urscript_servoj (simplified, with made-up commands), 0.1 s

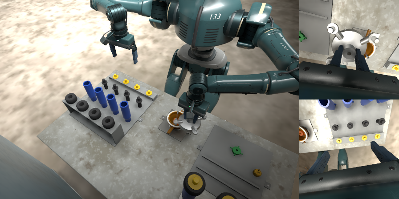R joints 111 70 -94 128 -74 99 -121, 337 -271 1027, -1 -1 -100, 0 -100 1, 110. L joints 92 34 -100 106 -92 81 -114, 431 110 891, 2 1 -100, -11 -99 -1, 32. Torso joints 367. Base. Camera 868 186 1537, -54 -34 -77, -48 88 -5
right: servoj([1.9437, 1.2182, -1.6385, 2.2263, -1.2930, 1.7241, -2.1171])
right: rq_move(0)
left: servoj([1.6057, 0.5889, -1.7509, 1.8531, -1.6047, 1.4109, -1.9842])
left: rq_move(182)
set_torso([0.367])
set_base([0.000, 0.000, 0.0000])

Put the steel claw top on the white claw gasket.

right: servoj([1.9446, 1.2191, -1.6379, 2.2280, -1.2923, 1.7247, -2.1162])
left: servoj([1.6231, 0.4914, -1.7197, 1.8947, -1.5807, 1.4410, -1.8494])
left: rq_move(202)
set_base([0.000, 0.000, -0.0002])
